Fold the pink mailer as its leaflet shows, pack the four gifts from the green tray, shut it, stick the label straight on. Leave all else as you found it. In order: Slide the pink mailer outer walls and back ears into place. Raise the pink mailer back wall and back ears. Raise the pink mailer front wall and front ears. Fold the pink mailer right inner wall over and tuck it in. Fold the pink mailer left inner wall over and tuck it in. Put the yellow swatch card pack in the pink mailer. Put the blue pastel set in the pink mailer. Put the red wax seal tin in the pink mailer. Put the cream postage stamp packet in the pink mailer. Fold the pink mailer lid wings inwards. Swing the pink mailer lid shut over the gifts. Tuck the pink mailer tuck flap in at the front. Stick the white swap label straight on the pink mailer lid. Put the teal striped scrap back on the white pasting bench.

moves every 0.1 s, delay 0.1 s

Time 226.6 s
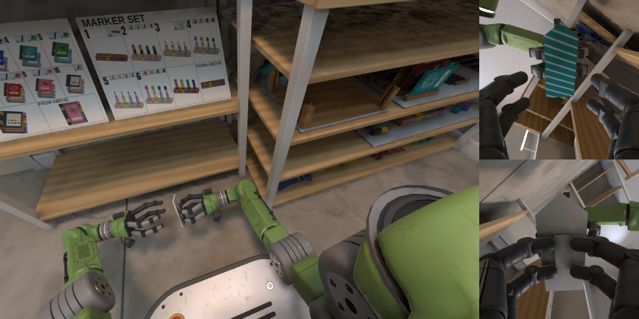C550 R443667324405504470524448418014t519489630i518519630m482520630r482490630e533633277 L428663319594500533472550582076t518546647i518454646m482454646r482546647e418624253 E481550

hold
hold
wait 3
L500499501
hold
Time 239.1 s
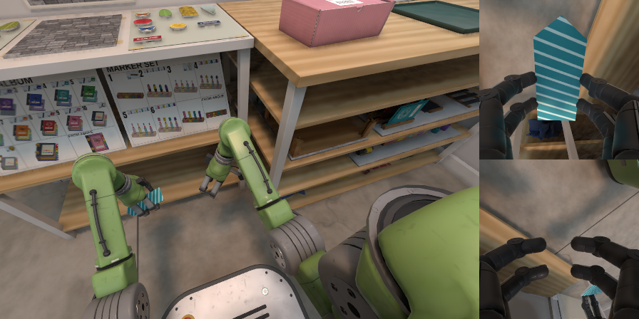C550 R475647337467594489468478408025t519479630i518521631m482521630r482479631e530612279 L420651328507597523449483584049t518531646i518466646m482465646r482531646e440624248 E481550

R500494499e500494500 L501494499e501494499
R500493499e500494500 L500493500e501494500
R500492500e500493501 L500492500e500493500
R500491500e500492501 L500491500e500493500
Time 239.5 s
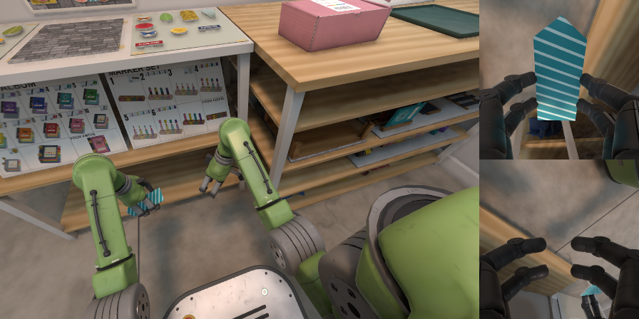C550 R475647337467594489468478408025t519479630i518521631m482521630r482479631e530612279 L420652328507597523449483584049t518531646i518466646m482465646r482531646e440624248 E481550

R501493500e500493500 L500493499e501494500
R501493499e500494500 L500493499e501494500
R500493499e500494500 L500492500e501493500
R500492500e500493500 L500491500e500493500
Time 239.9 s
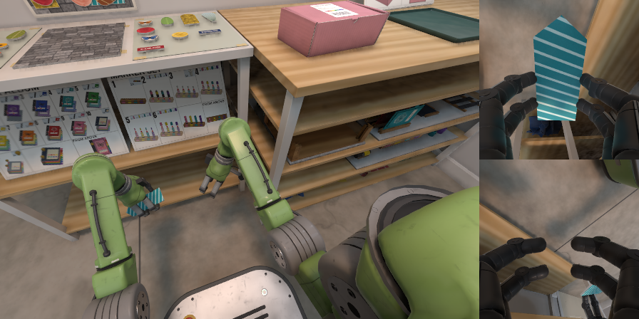C550 R475647337467594489468478408025t519479630i518521631m482521630r482479631e530612279 L420652328507597523449483584049t518531646i518466646m482465646r482531646e440624248 E481550

R500493500e500493500 L500493500e501494500
R500493500e500493500 L500494499e501494500
R500492499e500493500 L501493499e501493500
R500491499e500493500 L501491500e501493500
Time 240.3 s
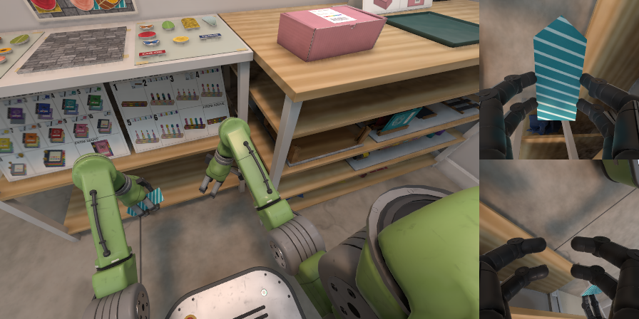C550 R475647337467594489468478408025t519479630i518521631m482521630r482479631e530612279 L420652328507597523449483584049t518531646i518466646m482465646r482531646e440624248 E481550

R500493499e500494500 L500493500e500494500
R500494500e500494501 L500493500e500494500
R501493500e500493501 L500492499e500494500
R501493500e500494500 L500493499e501494500
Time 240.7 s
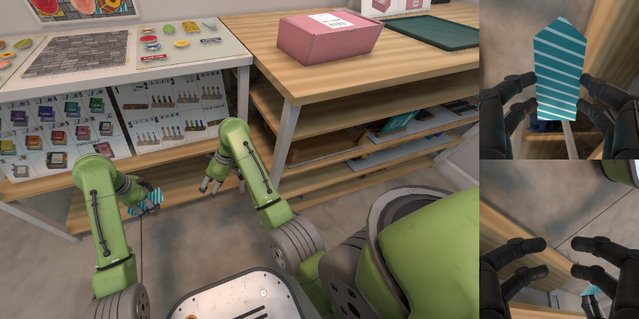C550 R475647337467594489468478408025t519479630i518521631m482521630r482479631e530612279 L420651328507597523449483584049t518531646i518466646m482465646r482531646e440624248 E481550

R500493499e500494500 L500494500e501494500
R500492499e500493500 L500492500e500493500
R500492500e500493500 L500491500e501493500
R500494500e500494500 L500493499e501494499
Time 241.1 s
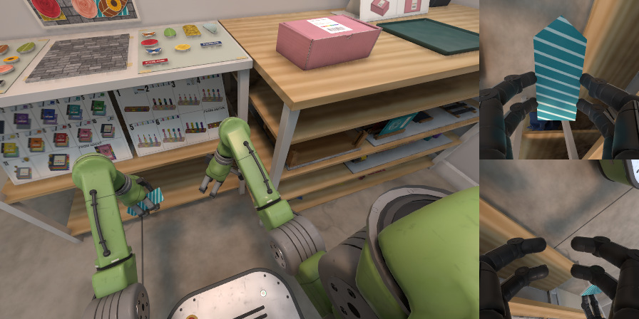C550 R475647337467594489468478408025t519479630i518521631m482521630r482479631e530612279 L420651328507597523449483584049t518531646i518466646m482465646r482531646e440624248 E481550

R500493499e500494500 L501494499e501494500
R501492499e500493500 L500492500e501494500
R501492500e500493501 L500491500e500493501
R500494500e500494501 L500493500e501494500
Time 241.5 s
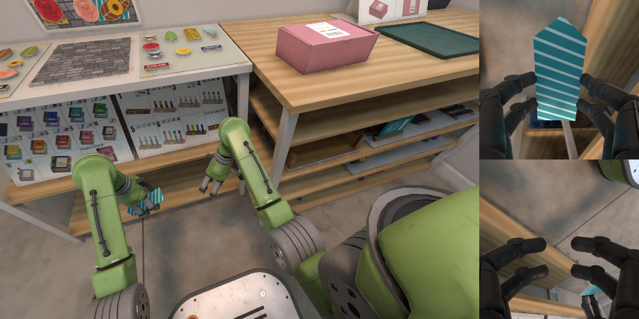C550 R475647337467594489468478408025t519479630i518521631m482521630r482479631e530612279 L420651328507597523449483584049t518531646i518466646m482465646r482531646e440624248 E481550

R500493499e500494500 L501494499e501495500
R500494499e500495500 L501495499e501495499
R500494500e500495500 L500493500e501494500
R500493500e500494501 L500492500e500494501
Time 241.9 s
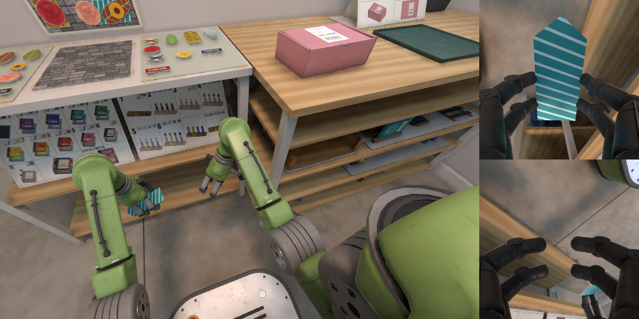C550 R475647337467594489468478408025t519479630i518521631m482521630r482479631e530612279 L420652328507597523449483584049t518531646i518466646m482465646r482531646e440624248 E481550

R500493500e500494500 L500493500e500495500
R501493499e500494500 L500494499e501495500
R501494499e500495500 L500495499e501495499
R500494499e500495500 L500494499e501495500
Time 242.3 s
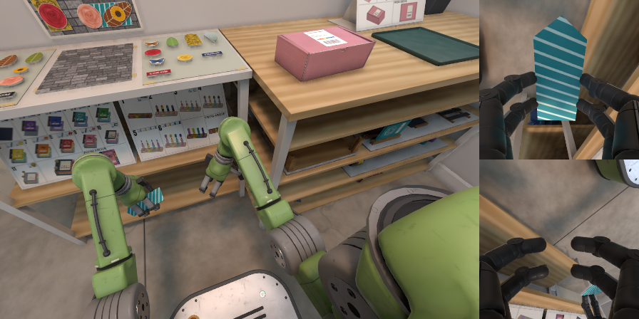C550 R475647337467594489468478408025t519479630i518521631m482521630r482479631e530612279 L420651328507597523449483584049t518531646i518466646m482465646r482531646e440624248 E481550

R500495500e500495500 L500494500e500495500
R500494500e500494501 L500493500e500494500
R500493499e500494500 L500493500e501494500
R500494499e500494500 L501494499e501495500
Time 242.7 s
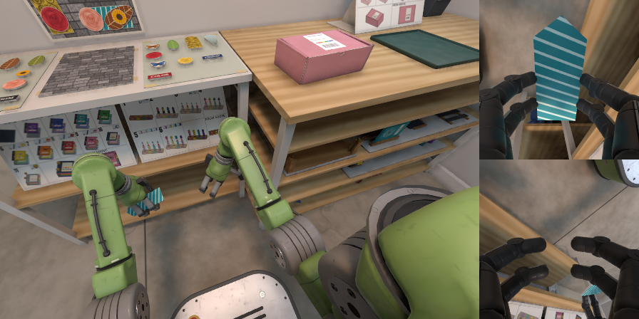C550 R475647337467594489468478408025t519479630i518521631m482521630r482479631e530612279 L420651328507597523449483584049t518531646i518466646m482465646r482531646e440624248 E481550

R501494500e500495500 L501494499e501495500
R501493500e500494501 L500493500e500495500
R500494499e500495500 L500494500e500495500
R500494499e500495500 L500494499e501495500
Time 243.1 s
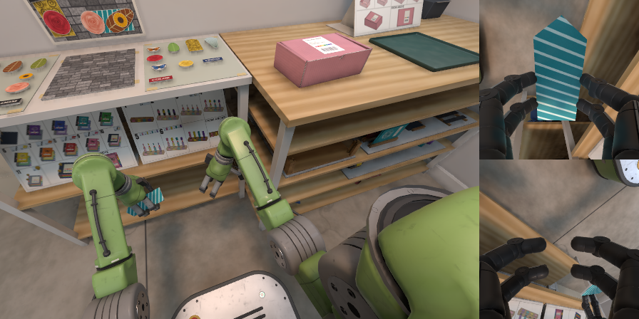C550 R475647337467594489468478408025t519479630i518521631m482521630r482479631e530612279 L420651328507597523449483584049t518531646i518466646m482465646r482531646e440624248 E481550

R500495500e500495500 L500495499e501495500
R500494500e500495501 L500494500e500495500
R500495499e500496500 L500495500e501496500
R500494499e500495500 L500494500e501496500
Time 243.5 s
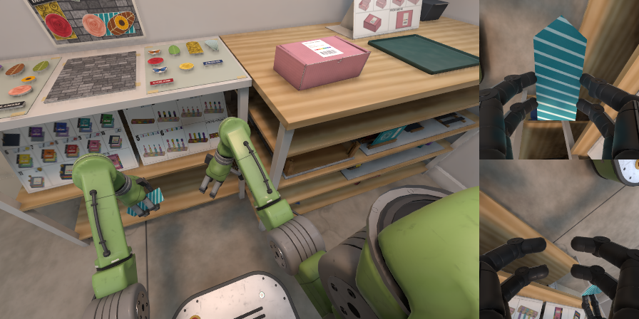C550 R475647337467594489468478408025t519479630i518521631m482521630r482479631e530612279 L420652328507597523449483584049t518531646i518466646m482465646r482531646e440624248 E481550

R501495499e500495500 L501494499e501496500
R501495500e500495501 L501494499e501495500
R500494500e500495501 L500494499e501495500
R500494500e500495500 L500495500e500495500
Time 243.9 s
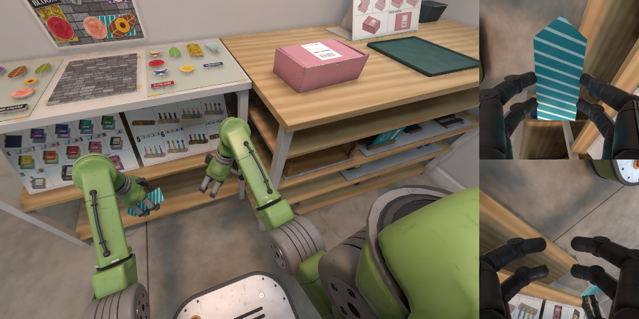C550 R475647337467594489468478408025t519479630i518521631m482521630r482479631e530612279 L420651328507597523449483584049t518531646i518466646m482465646r482531646e440624248 E481550

R500494499e500495500 L500495500e500495500
R500494499e500495500 L500494500e500495500
R500494499e500495500 L500493499e500495500
R501494500e500495500 L500493499e501495500
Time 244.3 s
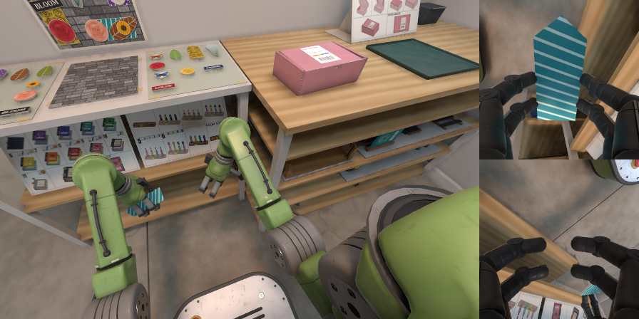C550 R475647337467594489468478408025t519479630i518521631m482521630r482479631e530612279 L420652328507597523449483584049t518531646i518466646m482465646r482531646e440624248 E481550

R501494500e500495501 L501493500e501495500
R500495499e500496500 L501495500e501496500
R500495499e500496500 L500495499e501496500
R500496499e500496500 L500496499e500496500
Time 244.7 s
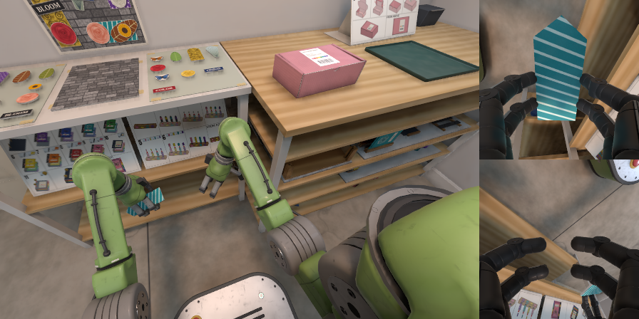C550 R475647337467594489468478408025t519479630i518521631m482521630r482479631e530612279 L420651328507597523449483584049t518531646i518466646m482465646r482531646e440624248 E481550

R500495500e500495501 L500495500e500496500
R500495500e500495501 L500495500e501496500
R501494500e500495500 L500494499e501496500
R501494499e500496500 L500494499e501496500
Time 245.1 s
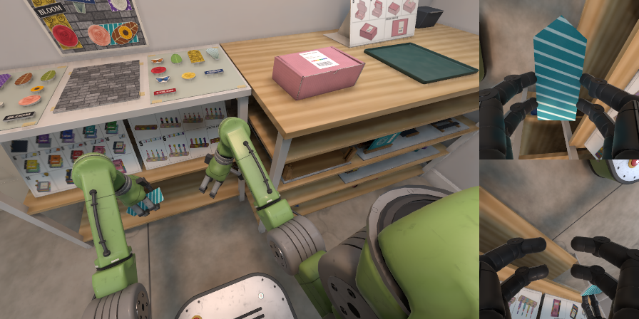C550 R475647337467594489468478408025t519479630i518521631m482521630r482479631e530612279 L420651328507597523449483584049t518531646i518466646m482465646r482531646e440624248 E481550

Re500497500 Le501496500
R500496499e500496500 L501496500e501496500
R500495499e500496500 L501495500e501496500
R500494500e500496501 L500494499e500496500
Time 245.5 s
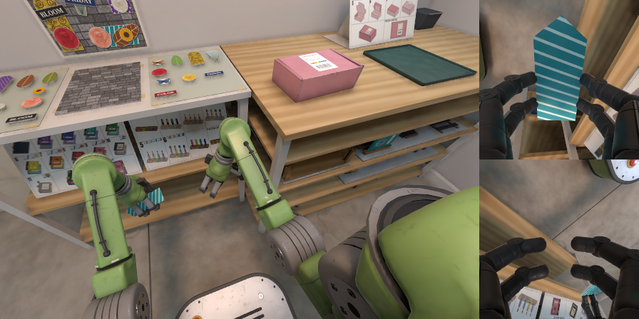C550 R475647337467594489468478408025t519479630i518521631m482521630r482479631e530612279 L420652328507597523449483584049t518531646i518466646m482465646r482531646e440624248 E481550

R500495500e500496501 L500495499e500497500
Re500496500 L500496500e501497500
R500496499e500496500 L500495500e501496500
R501495499e500496500 L500495499e501496500
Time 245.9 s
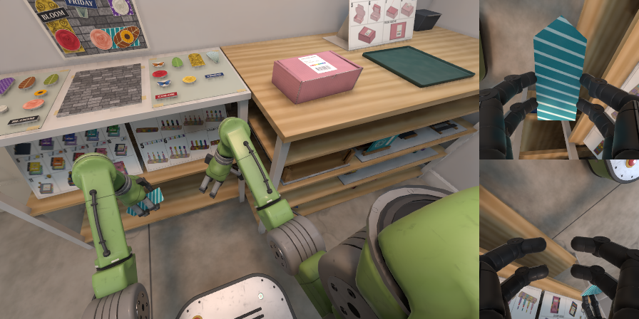C550 R475647337467594489468478408025t519479630i518521631m482521630r482479631e530612279 L420651328507597523449483584049t518531646i518466646m482465646r482531646e440624248 E481550

R501495499e500496500 L501495499e501496500
R500495499e500496501 L501495500e501496500
R500495500e500496501 L500495500e500496500
R500495500e500496501 L500495499e500496500
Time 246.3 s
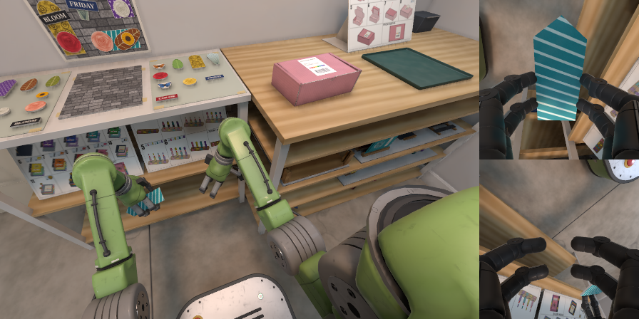C550 R475647337467594489468478408025t519479630i518521631m482521630r482479631e530612279 L420651328507597523449483584049t518531646i518466646m482465646r482531646e440624248 E481550

R500495499e500496500 L500495499e501497500
R500495499e500496500 L500496500e501497500
R501496500e500496500 L500496500e501497500
Re500497500 Le501497499
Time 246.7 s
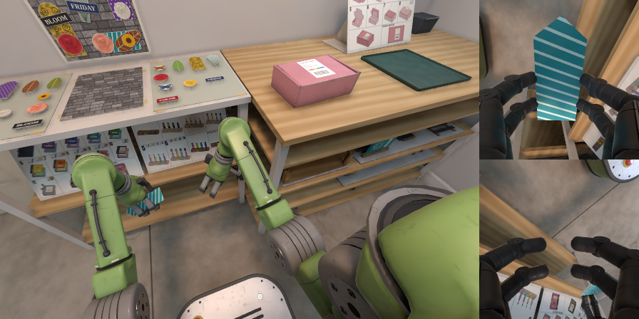C550 R475647337467594489468478408025t519479630i518521631m482521630r482479631e530612279 L420652328507597523449483584049t518531646i518466646m482465646r482531646e440624248 E481550

hold
hold
hold
R500498499 L500498499
R500496499e500496501 L500496499e500496501
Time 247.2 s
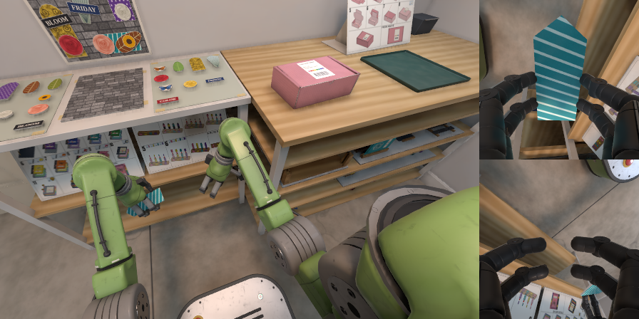C550 R475647337467594489468478408025t519479630i518521631m482521630r482479631e530612279 L420652328507597523449483584049t518531646i518466646m482465646r482531646e440624248 E481550

R500492500e500492501 L500492500e500492500
R501488500e500489501 L501488500e500489501
R501485499e500486500 L501485499e500486500
R500482499e500483500 L500482499e500483500
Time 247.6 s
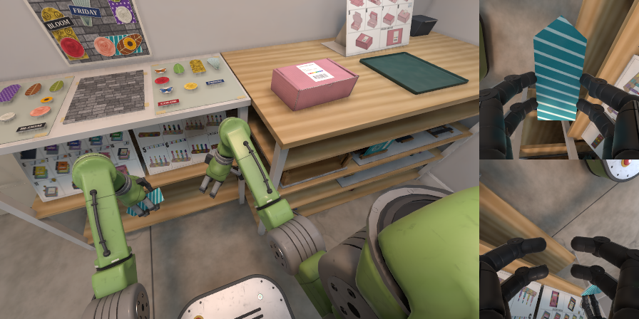C550 R475647337467594489468478408025t519479630i518521631m482521630r482479631e530611279 L420652328507597523449483584049t518531646i518466646m482465646r482531646e440624248 E481550

R500478499e500480501 L500478500e500480501
R500476499e500478501 L500475500e500478501
R500474500e500476501 L500474499t500491499i500515497r500487497e500476501
R500474500e500476501 L500474499e500476501
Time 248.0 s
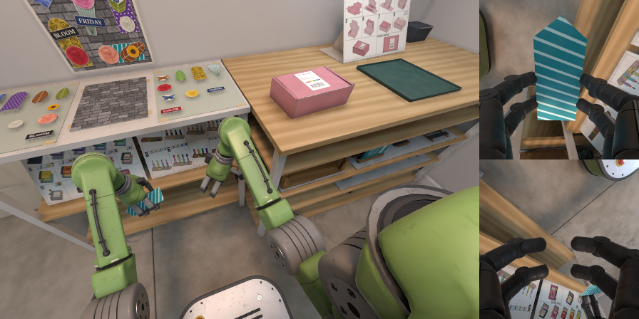C550 R475646337467594489468478408025t519479630i518521631m482521630r482479631e530611279 L420651328507597523449483584049t518531646i518466646m482465646r482531646e440623248 E481550

R501476499e500477501 L501476499e500477501
R501477499e500477500 L501477500e500477501
R501478500e500478500 L500478500e500478500
R500478500e500478501 L500478499e500478500
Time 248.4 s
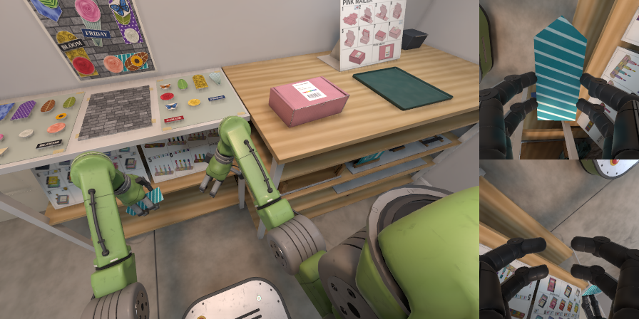C550 R475646337467594489468478408025t519479630i518521631m482521630r482479631e530611279 L420650328507597523449483584049t518531647i518466646m482465646r482531646e440623248 E481550

R500478499e500479501 L500478499e500479500
R500479499e500480500 L500479499e500480501
R500480499e500480500 L501480499e500481501
R500479499e500480501 L501479500e500480501
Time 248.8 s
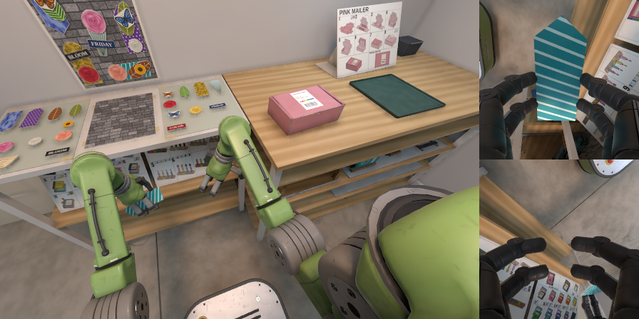C550 R475646337467594489468478408025t519479630i518521631m482521630r482479631e530611279 L420650328507597523449483584049t518531647i518466646m482465646r482531646e440623248 E481550

R501478499e500480501 L500478500e500479501
R501479499e500480501 L500479499e500479500
R501480499e500480500 L500480499e500480500
R500480500e500480501 L501480499e500481500
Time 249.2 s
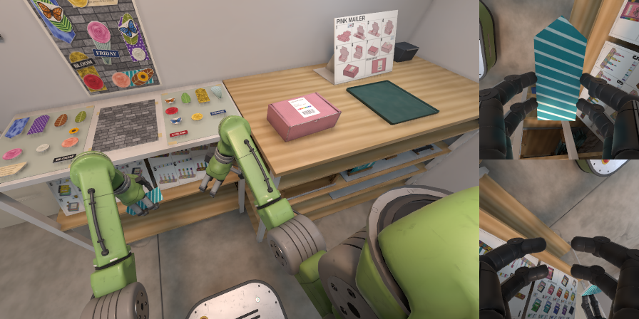C550 R475645337467594489468478408025t519479630i518521631m482521630r482479631e530611279 L420650328507597523449483584049t518531647i518466646m482465646r482531646e440623248 E481550

R500480500e500480501 L501480499e500481500
R500480499e500480501 L500480499e500480500
R501479499e500480500 L500478499e500479501
R501478499e500480501 L500478499e500479501
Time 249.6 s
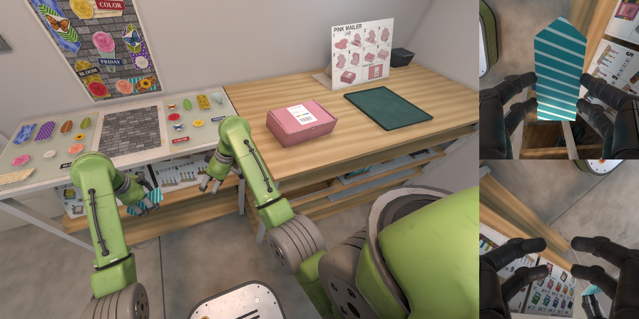C550 R475646337467594489468478408025t519479630i518521631m482521630r482479631e530611279 L420650328507597523449483584049t518531647i518466646m482465646r482531646e440623248 E481550

R500479499e500480501 L501480500e500480501
R500481499e500480500 L501481500e500481501
R500479499e500480501 L500479499e500480501
R501480499e500481501 L500479499e500480500
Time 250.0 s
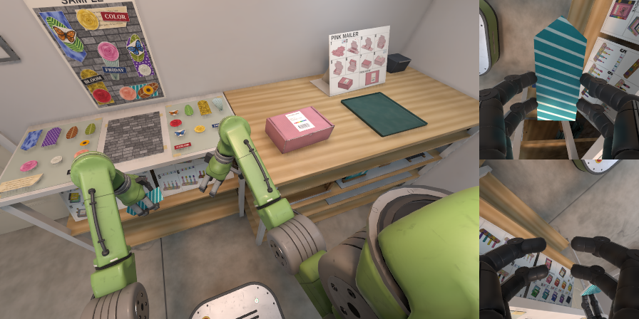C550 R475645337467594489468478408025t519479630i518521631m482521630r482479631e530611279 L420650328507597523449483584049t518531647i518466646m482465646r482531646e440623248 E481550

R501479499e500480501 L501479499e500480501
R501480499e500480501 L501480499e500481501
R500480500e500481501 L500480499e500481501
R500482499e500482501 L500482499e500482500
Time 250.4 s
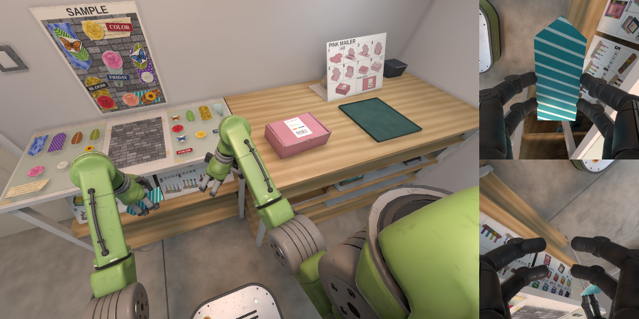C550 R475645337467594489468478408025t519479630i518521631m482521630r482479631e530610279 L420650328507597523449483584049t518531647i518466646m482465646r482531646e440623248 E481550

R500482499e500482501 L500481499e500482501
R501482499e500482501 L501481499e500482501
R501481499e500482501 L501482500e500482501
R500481499e500482501 L501482499e500482501
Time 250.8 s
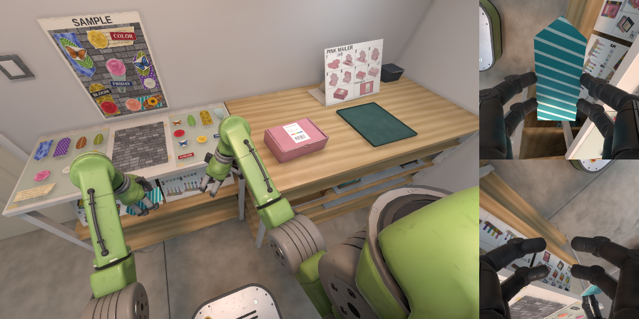C550 R475645337467594489468478408025t519479630i518521631m482521630r482479631e530610279 L420650328507597523449483584049t518531647i518466646m482465646r482531646e440623248 E481550

R500482499e500483501 L500482499e500482501
R501482499e500482501 L500481499e500482501
R501482499e500482501 L500481499e500482501
R500482499e500483501 L500482499e500483501
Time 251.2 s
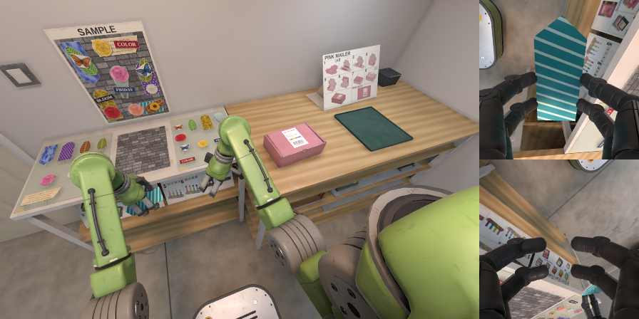C550 R475645337467594489468478408025t519479630i518521631m482521630r482479631e530609279 L420650328507597523449483584049t518531647i518466646m482465646r482531646e440622248 E481550

R500484499e500484501 L501485499e500484500
R501487499e500486500 L501488499e501486499
R501492499e501490500 L501491499e501489499
R500495499e500494500 L500495499e500495500
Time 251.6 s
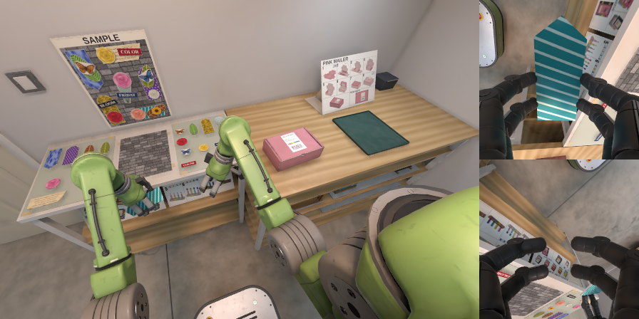C550 R475646337467594489468478408025t519479630i518521631m482521630r482479631e530611279 L420651328507597523449483584049t518531647i518466646m482465646r482531646e440623248 E481550

Re499499501
Re500500501 Le500500501
hold
Re500499500 Le500499500
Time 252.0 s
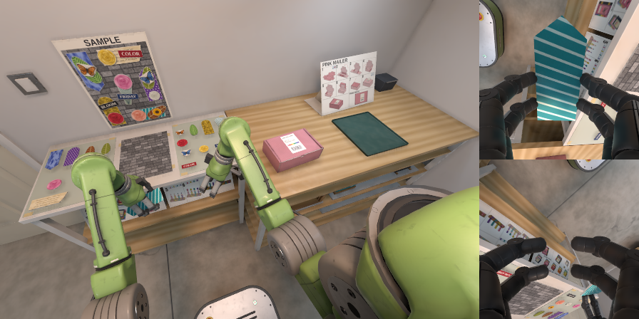C550 R475646337467594489468478408025t519479630i518521631m482521630r482479631e530611279 L420651328507597523449483584049t518531647i518466646m482465646r482531646e440623248 E481550

hold
B501497498
B506488492
B512475485
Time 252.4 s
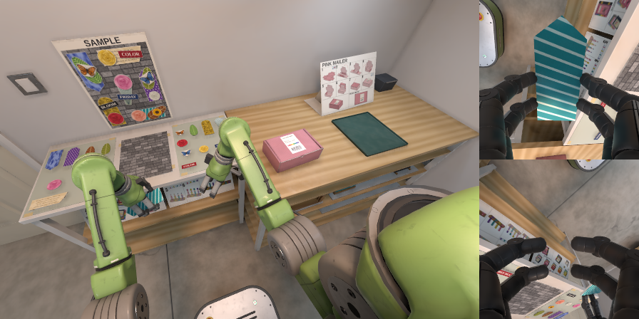C550 R475646337467594489468478408025t519479630i518521631m482521630r482479631e530611279 L420651328507597523449483584049t518531647i518466646m482465646r482531646e440623248 E481550

B517463478
B521453471
B524447467
B525445466
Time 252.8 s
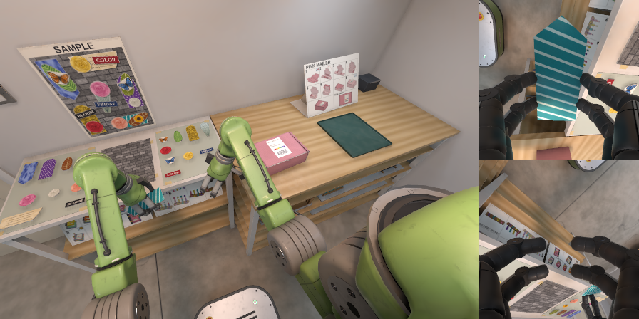C550 R476646338468594489468478408025t519479630i518521631m482521630r482479631e532611280 L421651329507597524449483584049t518531647i518466646m482465646r482531646e442623249 E481550

B525446467
B522451470
B518460475
B513471481
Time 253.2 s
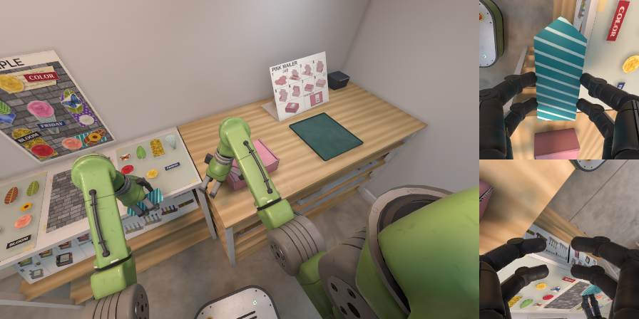C551 R475647336467594489468478408025t519479630i518521631m482521630r482479631e529611277 L419651327506597523449483584049t518531647i518466646m482465646r482531646e439623246 E481550

B508483489
R497499497
hold
hold
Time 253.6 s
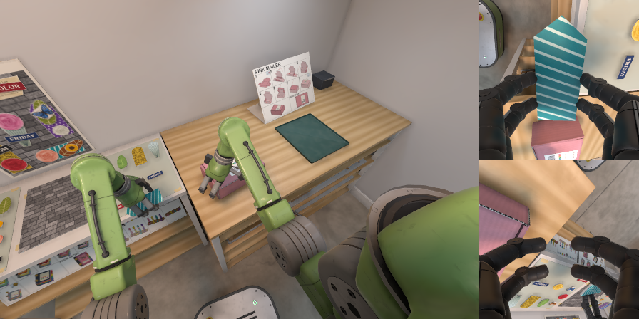C551 R474646336467594489469478408025t519479630i518521631m482521630r482479631e528611277 L419651327506597523449483584049t518531647i518466646m482465646r482531646e438623246 E481550

hold
hold
hold
hold
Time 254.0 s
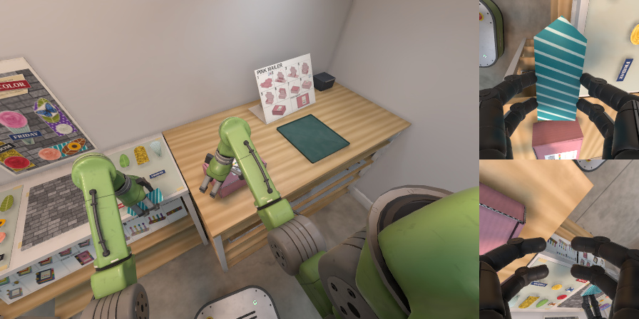C550 R475647337467594489468478408025t519479630i518521631m482521630r482479631e530611279 L420651328507597523449483584049t518531647i518466646m482465646r482531646e440623248 E481550

hold
hold
hold
L500504512497500501500
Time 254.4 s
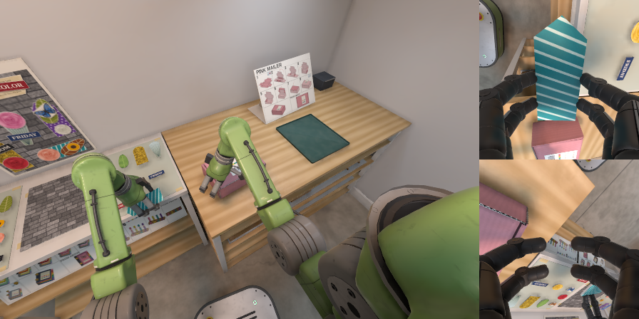C550 R475646337467594489468478408025t519479630i518521631m482521630r482479631e530611279 L420651328507597523449483584049t518531647i518466646m482465646r482531646e440623248 E481550

L500510527494500502500
L500514536493501502500
L500517538493501502500
L500520538494500503500
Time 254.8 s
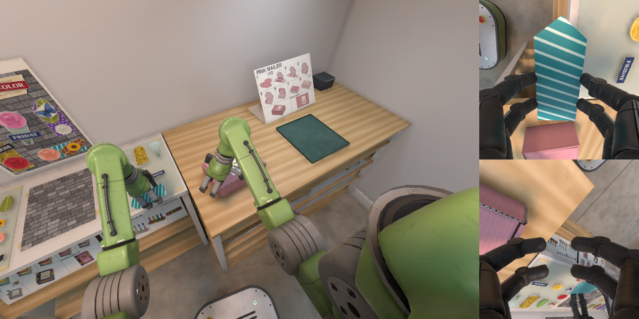C550 R475647337467594489468478408025t519479630i518521631m482521630r482479631e530611279 L419655337505599516450489586049t518531647i518466646m482466646r482531646e438620259 E481550

L500522537494500503500
L500525534495500503500
L500528531496500503500
L500530522497501502500
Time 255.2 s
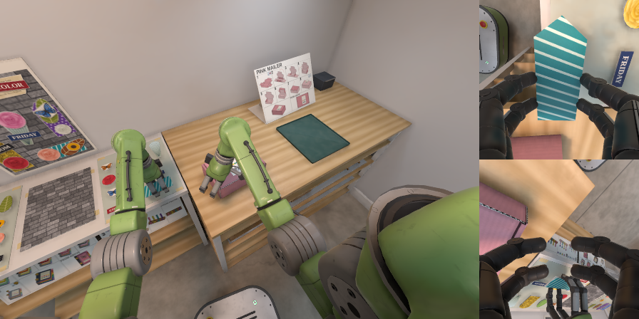C551 R475646337467594489468478408025t519479630i518521631m482521630r482479631e530611278 L419664351503600506450496587049t518531647i518466646m482466646r482531646e436616276 E481550

L500528514498501502500
L500518505
hold
hold
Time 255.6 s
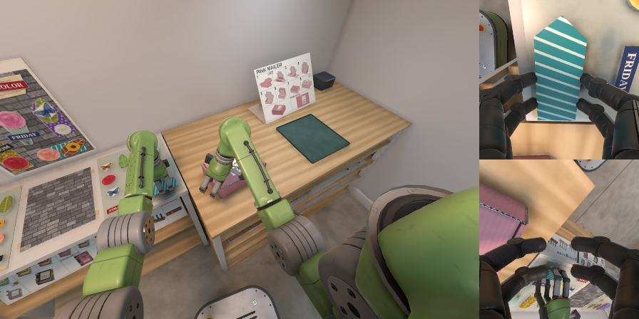C551 R475647337467594489468478408025t519479630i518521631m482521630r482479631e530611278 L419677360500600500451501587049t518531647i518466646m482466646r482531646e435614284 E481550

L500499499
hold
hold
L501502499
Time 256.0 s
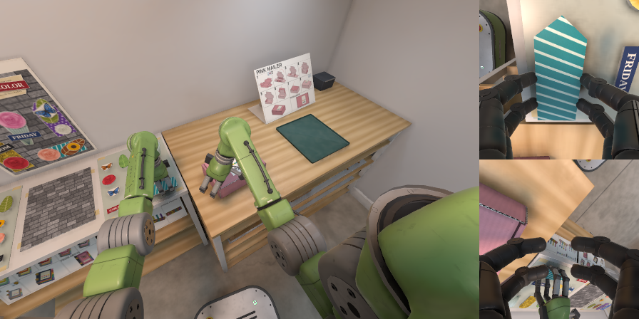C551 R475646337467594489468478408025t519479630i518521631m482521630r482479631e530611278 L419677360500600501451499587049t518531647i518466646m482466646r482531646e435615284 E481550

L501504499t500490498
L501504499
L500503499
L500502499
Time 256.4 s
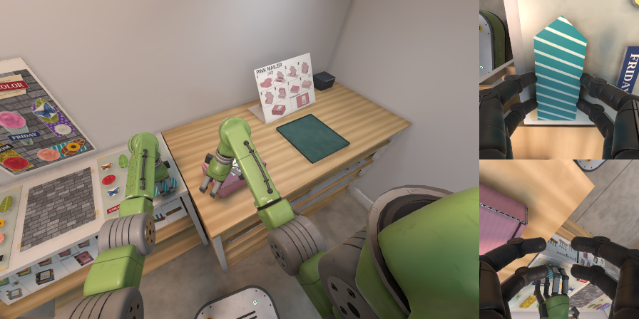C551 R475646337467594489468478408025t519479630i518521631m482521630r482479631e530611278 L419679360500600501451499587049t518531647i518466646m482466646r482531646e436615284 E481550

L500501499
L501501499
L501502499
L500499499
hold
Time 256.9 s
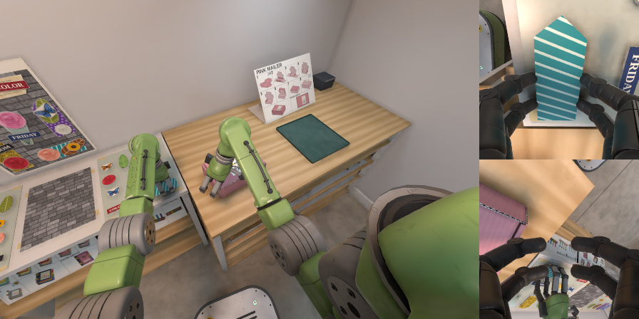C550 R475646337467594489468478408025t519479630i518521631m482521630r482479631e530611279 L419680360500600501451499587049t518531647i518466646m482466646r482531646e435615284 E481550

hold
L501499499
hold
hold
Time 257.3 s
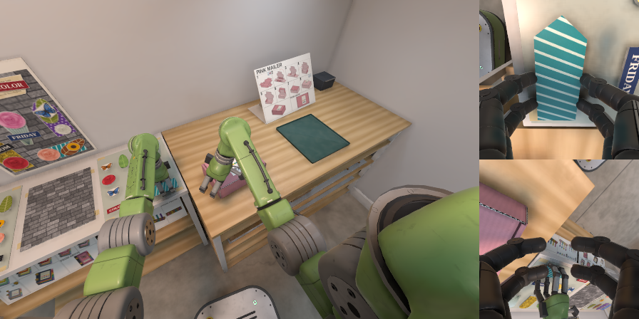C551 R475647337467594489468478408025t519479630i518521631m482521630r482479631e530611278 L419679360500600501451499587049t518531647i518466646m482466646r482531646e435615284 E481550

Rt500498500i500502500m500501500r500498500 Lt500491498i500514497m500512498r500488497
Rt500493500i500507500m500507500r500493500 Lt500496499i500506499m500505499r500495499
Rt500488502i500513502m500512502r500487502 Lt500501500i500499500m500499500r500501500
Rt500487508i500516510m500516510r500484510 L501500499t500501500
Rt500484515i500517515m500517515r500483515 Lt500501500i500498500m500499500r500501500
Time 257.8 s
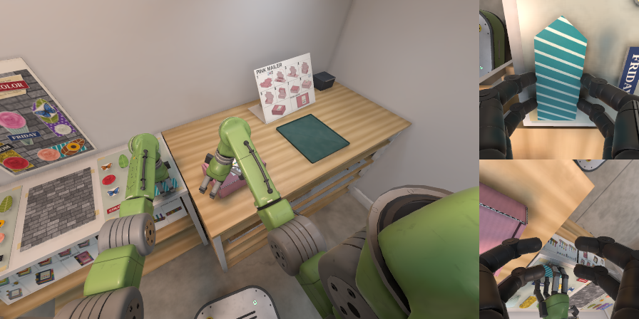C551 R475646337467594489468478408034t519475630i518525631m482525630r482475631e530611278 L419679360500600501451499587050t518532647i518466646m482465646r482531646e436615284 E481550

Rt500485513i500511511m500512511r500489511 Lt500502500i500498500m500498500r500502500
Ri500509506m500509506r500491506 L500500499t500504500i500496500m500496500r500504500
Lt500510500i500489500m500489500r500510500
Rt500499500 Li500487500m500487500r500510500
